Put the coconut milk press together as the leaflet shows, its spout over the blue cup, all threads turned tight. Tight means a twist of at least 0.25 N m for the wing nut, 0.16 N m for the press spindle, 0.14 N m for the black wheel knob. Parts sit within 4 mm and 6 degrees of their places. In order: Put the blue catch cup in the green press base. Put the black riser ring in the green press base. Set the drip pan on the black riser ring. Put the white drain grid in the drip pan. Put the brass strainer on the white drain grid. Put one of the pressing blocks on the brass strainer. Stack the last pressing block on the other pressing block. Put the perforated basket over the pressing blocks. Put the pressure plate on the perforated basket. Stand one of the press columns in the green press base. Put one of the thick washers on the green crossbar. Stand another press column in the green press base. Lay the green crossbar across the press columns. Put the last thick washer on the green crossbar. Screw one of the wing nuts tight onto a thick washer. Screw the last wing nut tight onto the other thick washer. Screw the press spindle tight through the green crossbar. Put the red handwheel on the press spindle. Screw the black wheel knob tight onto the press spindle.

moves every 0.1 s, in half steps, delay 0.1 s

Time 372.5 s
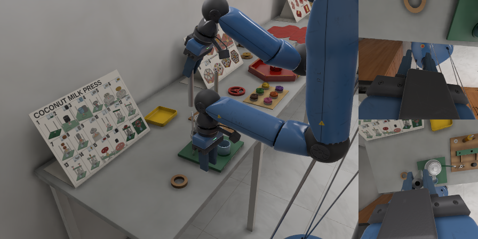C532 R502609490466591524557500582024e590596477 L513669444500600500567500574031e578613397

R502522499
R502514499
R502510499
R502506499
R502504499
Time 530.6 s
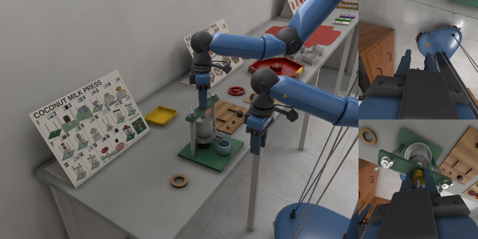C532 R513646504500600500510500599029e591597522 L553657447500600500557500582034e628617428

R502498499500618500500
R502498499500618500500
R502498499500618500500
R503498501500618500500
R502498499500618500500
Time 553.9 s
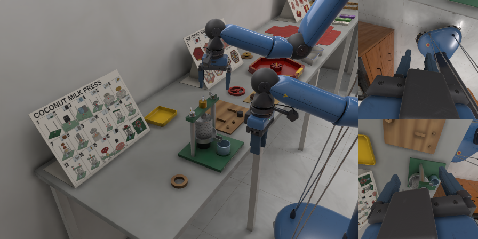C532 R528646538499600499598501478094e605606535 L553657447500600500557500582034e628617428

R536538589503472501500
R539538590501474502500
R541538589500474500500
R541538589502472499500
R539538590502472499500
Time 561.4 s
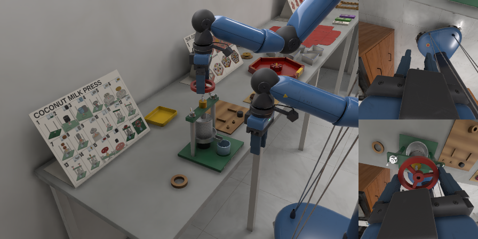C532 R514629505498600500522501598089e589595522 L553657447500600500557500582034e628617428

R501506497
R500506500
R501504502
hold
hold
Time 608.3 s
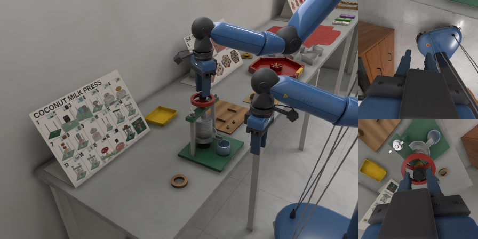C532 R514634505498600500540501409037e590596522 L553657447500600500557500582034e628617428

R561482535496500524500
R576492543496500524500
R578498542499500521500
R571502537499500516500
R560504531499500512500
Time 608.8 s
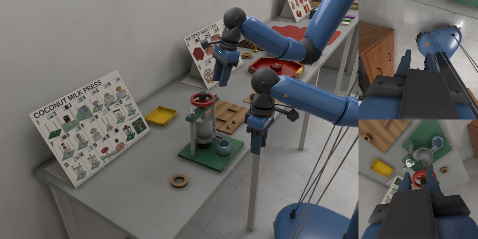C532 R531630514477597497540506408037e611609528 L553657447500600500557500582034e628617428

R547504524499500507500
R536502518500500504500
R524502513500500504500
R515502508
hold
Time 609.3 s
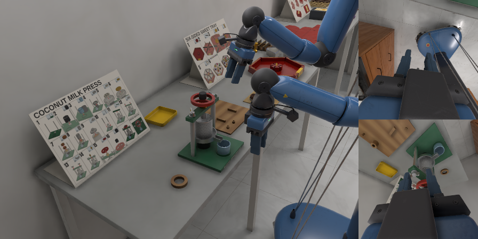C532 R542631520471596496539508408037e627614532 L553657447500600500557500582034e628617428

hold
R500500500
hold
hold
hold
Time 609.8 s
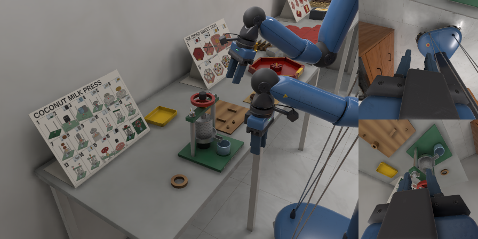C532 R542631520471596496539508408037e628615532 L553657447500600500557500582034e628617428

hold
R500498500
hold
hold
hold
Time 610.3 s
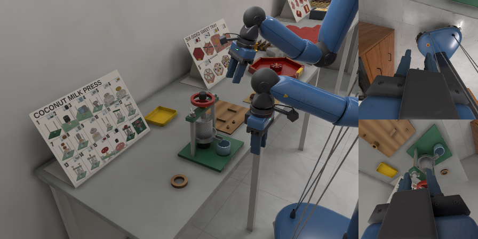C532 R542631520471596496539508408037e628615532 L553657447500600500557500582034e628617428

hold
hold
hold
hold
hold
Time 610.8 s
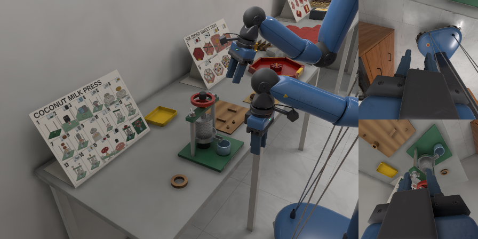C532 R542631520471596496539508408037e628615532 L553657447500600500557500582034e628617428

done
